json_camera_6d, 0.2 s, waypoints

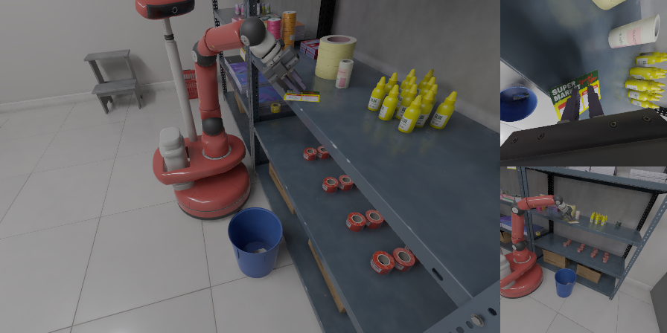R 163 -258 789, 69 61 38, 70 -46 -55, 15. Camera 1172, -4 -75 -66
{"arm": {"position": [0.163, -0.258, 0.789], "rotation": [0.156, -0.649, 0.745, 0.702, -0.458, -0.546], "gripper": 0.015}}

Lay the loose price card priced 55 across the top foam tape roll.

{"arm": {"position": [0.154, -0.259, 0.799], "rotation": [-0.017, -0.658, 0.753, 0.721, -0.530, -0.446], "gripper": 0.016}}
